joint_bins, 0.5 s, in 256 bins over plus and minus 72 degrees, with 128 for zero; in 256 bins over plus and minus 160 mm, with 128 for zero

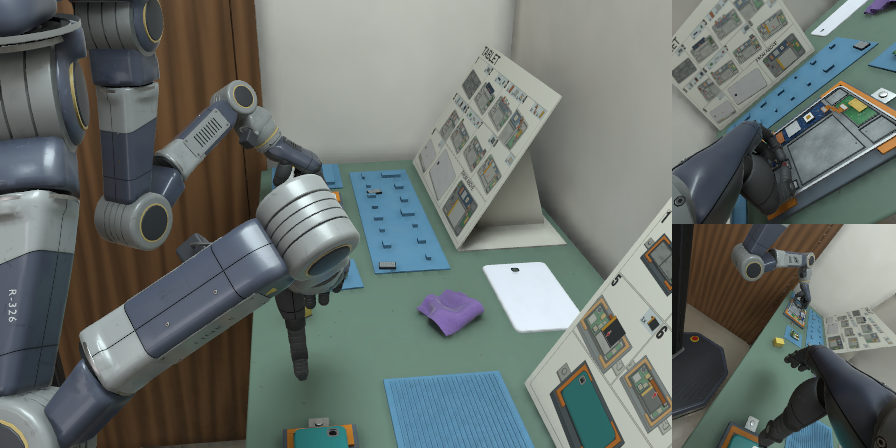R joints 82 33 -74 116 80 -105 -62, 318 -185 115, 0 9 -100, 3 100 9, 96, tips 15 -12 123, 21 106 124, 4 106 125, -13 107 122, -28 104 102. L joints 77 -5 -21 113 30 -86 -53, 334 383 13, 2 0 -100, -100 0 -2, 2, tips 18 -34 107, 19 -56 108, 7 -45 63, -10 -43 56, -22 -41 51. Torso joints 582. Base. Camera 324 -816 559, 5 90 -44, 100 -7 -3

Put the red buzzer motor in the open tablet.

128 128 128 128 128 128 128 255 128 128 128 128 128 128 128 128 128 128 128 128 128 128 128 128 128 128 129 128 127 129 16 128 130 128 128 125 128 128 128 128 128 128 128 128 128 128 128 128 128 128
